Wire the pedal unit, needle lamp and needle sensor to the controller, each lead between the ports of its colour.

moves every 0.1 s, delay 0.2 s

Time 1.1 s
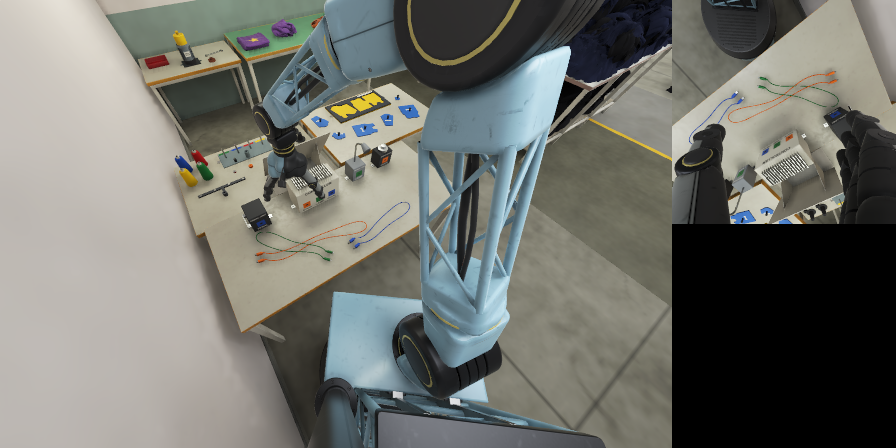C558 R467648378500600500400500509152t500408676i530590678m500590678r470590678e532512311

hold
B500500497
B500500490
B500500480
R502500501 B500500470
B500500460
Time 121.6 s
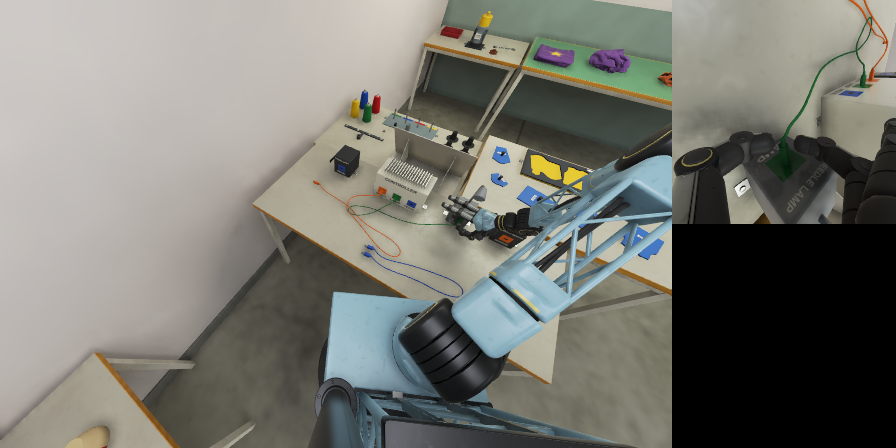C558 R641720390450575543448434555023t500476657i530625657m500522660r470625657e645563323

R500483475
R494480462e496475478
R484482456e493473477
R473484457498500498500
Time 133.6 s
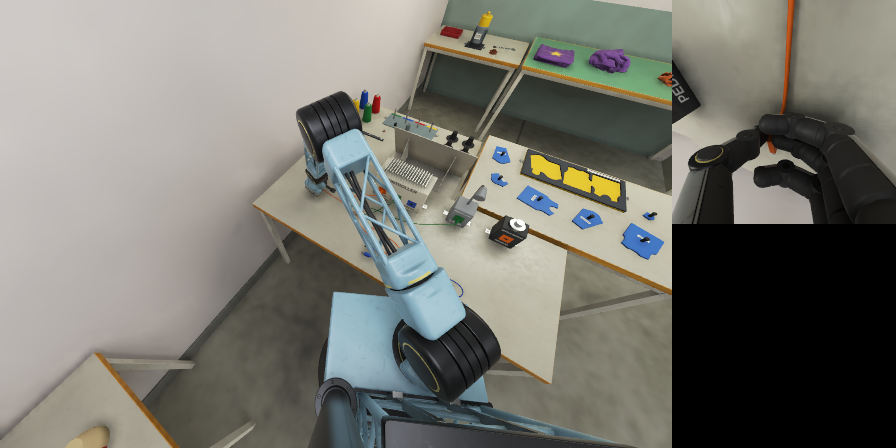C558 R477729458490586550441535427004t500468678i530483649m500495666r470478639e498575360

Rt500521496m500494496
Ri500499499m500490493
Rm500486490
Rm500485490
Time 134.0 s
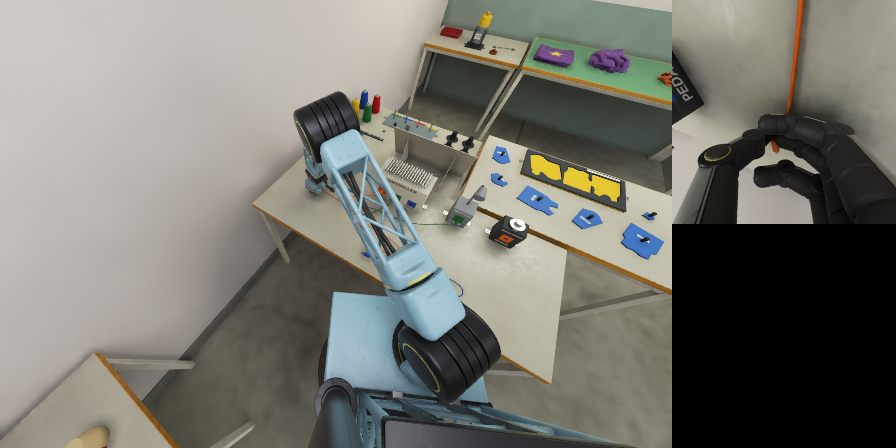C558 R477729458491586550441536427002t500473680i530482648m500499668r470478639e497575359

Rm500485490
Rt500519495m500485490
hold
Rm500485490
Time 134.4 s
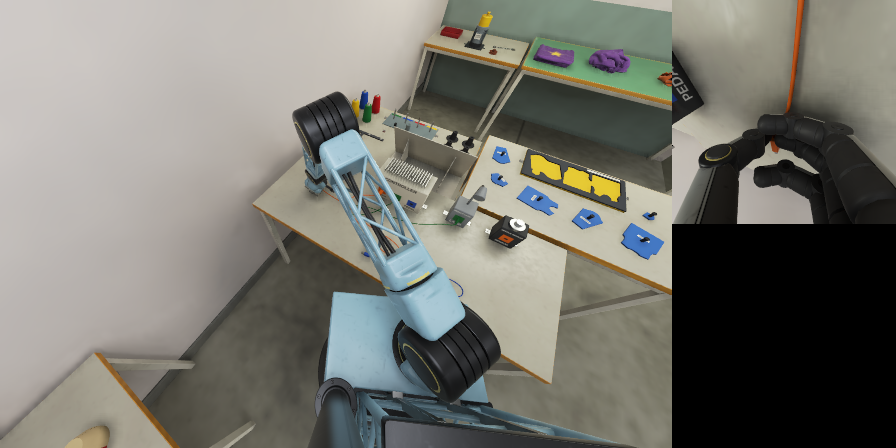C558 R477729458491586551441536428002t500473680i530482648m500498667r470478639e496575359

hold
R498504499
R498497499
R499488500m500486489
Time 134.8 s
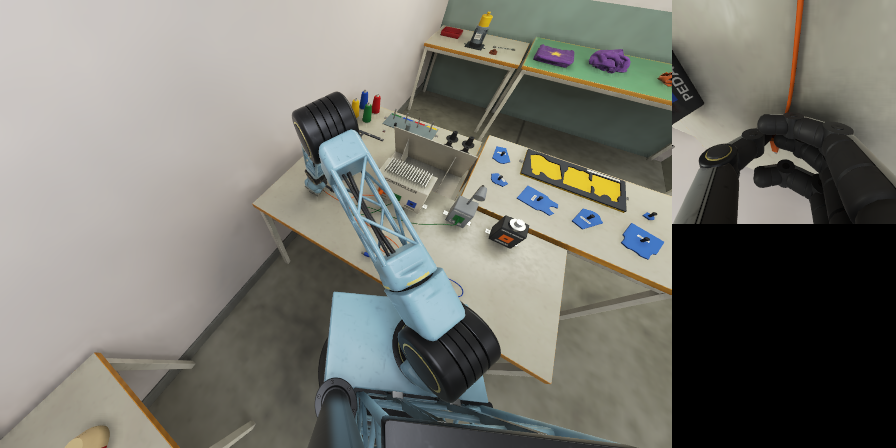C558 R477729458491586551441536428002t500472681i530482648m500497667r470478639e496574358

R500478501m500485489
R501475501m500485489
R500484500m500485490
hold
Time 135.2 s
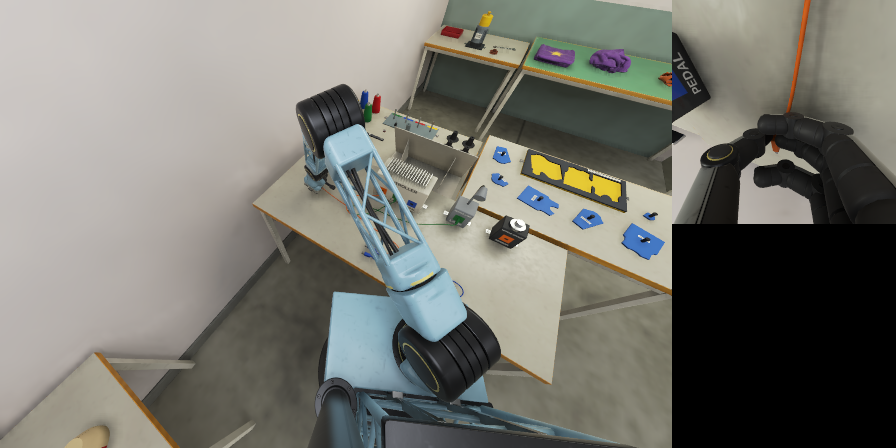C558 R476721457490586550441535427002t500474681i530482648m500499667r470478639e500568357

Rm500485490
hold
R501496498500501500500
R503483494500503502500
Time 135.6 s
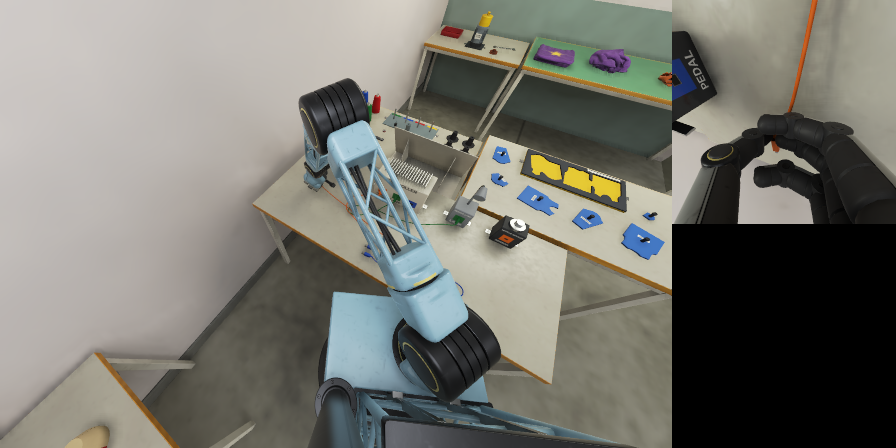C558 R476720457490586549441535427002t500474681i530482648m500499667r470478639e501567357

R507469487502507504500
R519463478504510507500
R529468470507512510500
R538477466508514512500
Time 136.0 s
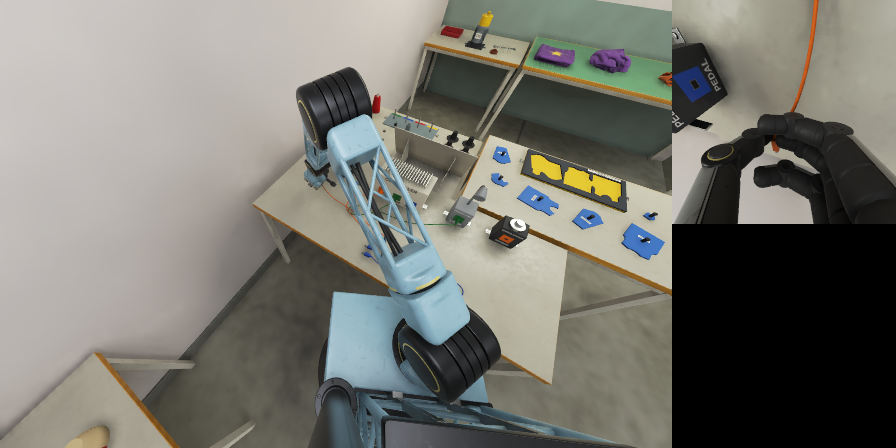C558 R478711454490585552435534432002t500474681i530482648m500499667r470478639e500561353

R542484464509515514500
R543489465509515516500e519481494
R544493467508515518500e531485504
R543495469505514519500e541489512
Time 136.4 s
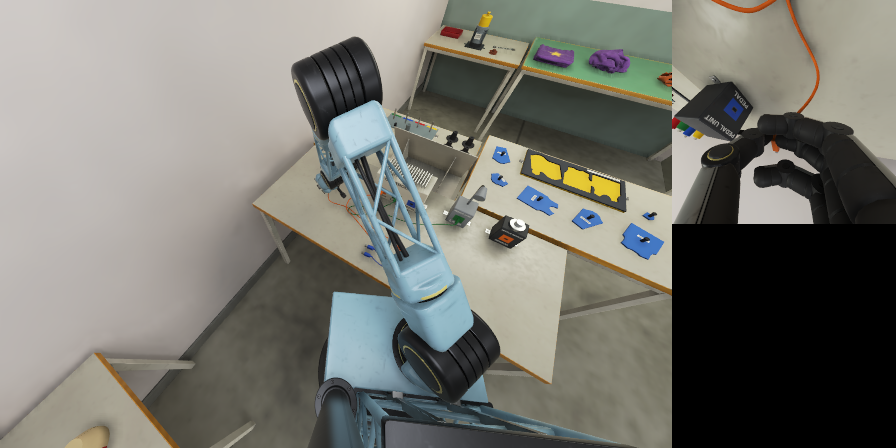C558 R494702440486576564417527451002t500474681i530482648m500499667r470478639e502548343

R542497469503513521500e545492515
R540497472501512521500e545496515
R538499473500510521500e548499516
R536499475499509521500
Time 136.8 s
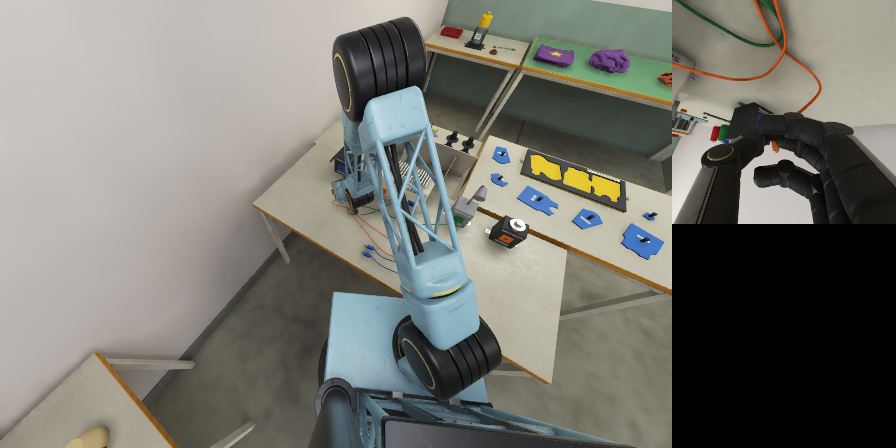C558 R514699425480565573404500473002t500474681i530482648m500499667r470478639e521542348

R536500475498509522500
R536500476498509522500
R536501476498508522500
R536501476498507522500
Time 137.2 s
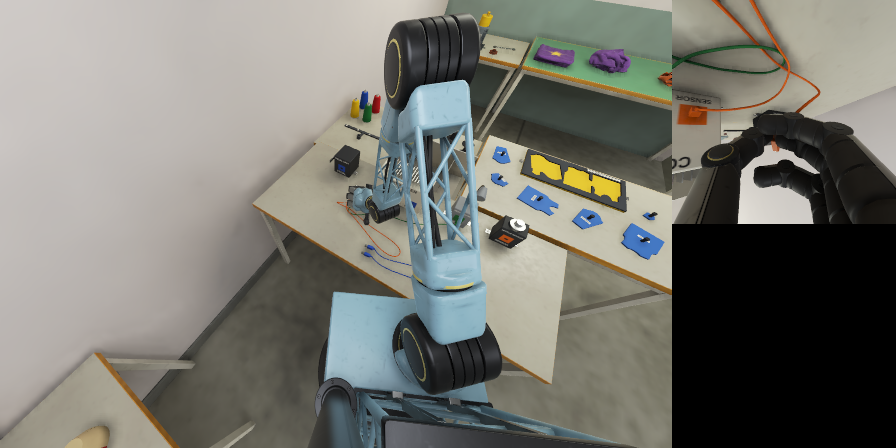C558 R529698414471559575405471487001t500474681i530482648m500499667r470478639e543542354

R537500477498507522500
R537501476497506522500
R537502476497506523500
R538502476497506523500
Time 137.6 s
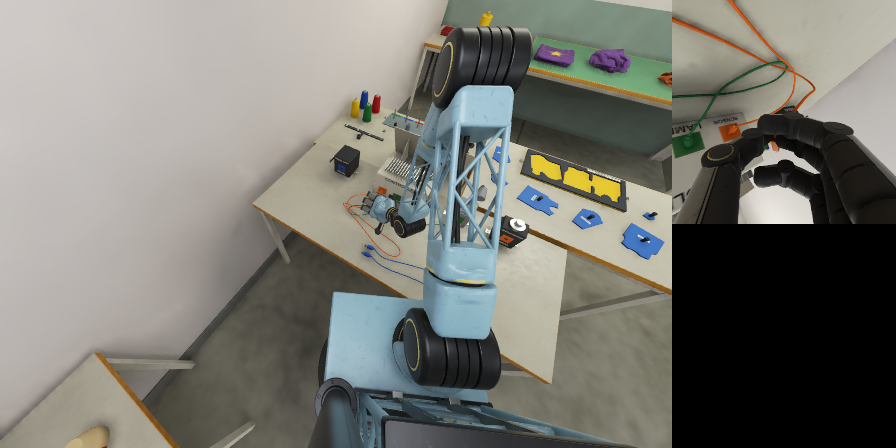C558 R544698404462551577418443498001t500474681i530482648m500499667r470478639e567548358

R539502476497505523500
R540502475497504523500
R543502473496504523500
R546503471496503523500
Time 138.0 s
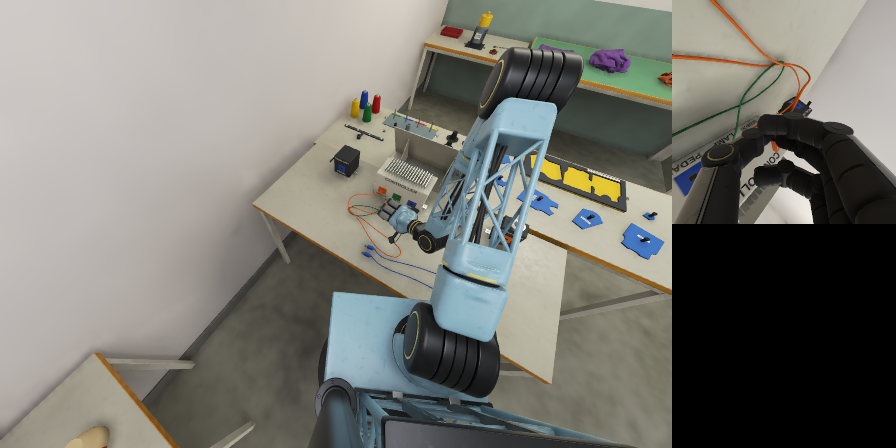C558 R559698394454541579442419508001t500474681i530482648m500499667r470478639e594556358

R547503470496503522500
R549504470496502521500
R549504470496501519500
R550504469496501517500
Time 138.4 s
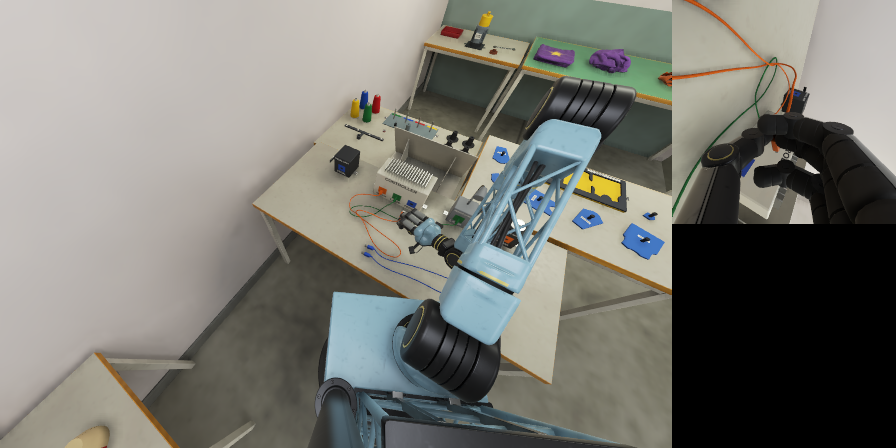C558 R576699383448531579467407515001t500474681i530482648m500499667r470478639e613563352

R550503470497501511500
R549503470e528509479
R548503471e523507481
R548503472e522508481
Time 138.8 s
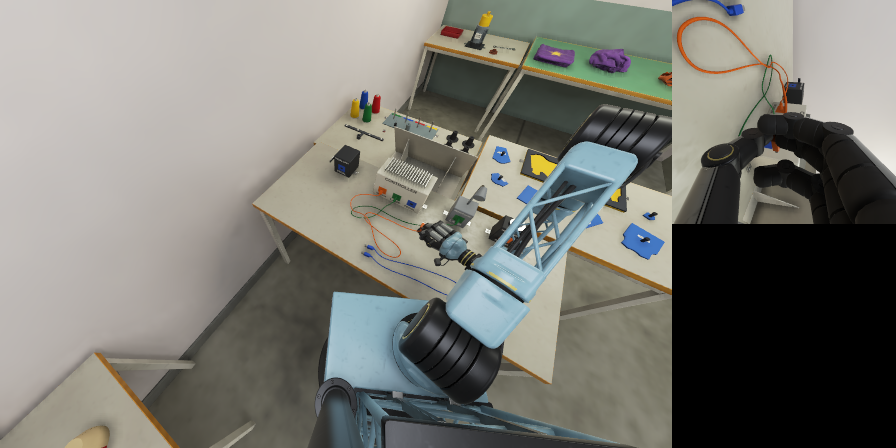C558 R599700369443524579487403520001t500474681i530482648m500499667r470478639e636571340

R546504474
R541503476
R526502485
R510501494
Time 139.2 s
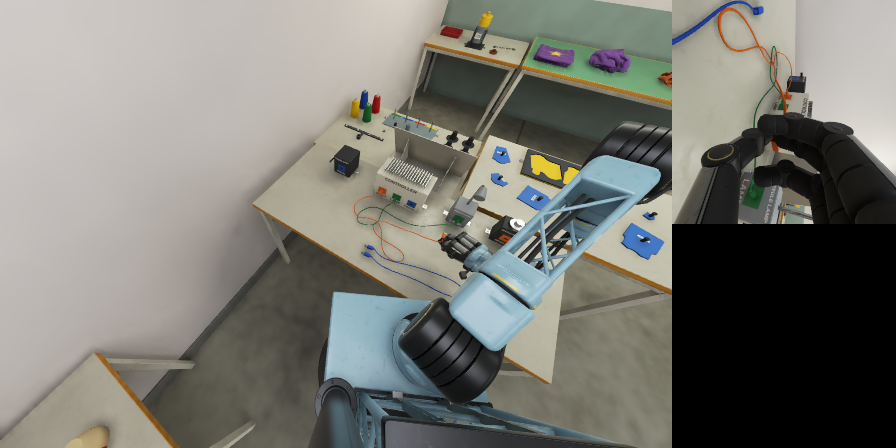C558 R619701357443524579486403520001t500474681i530482648m500499667r470478639e644574332

R501501500
hold
hold
hold
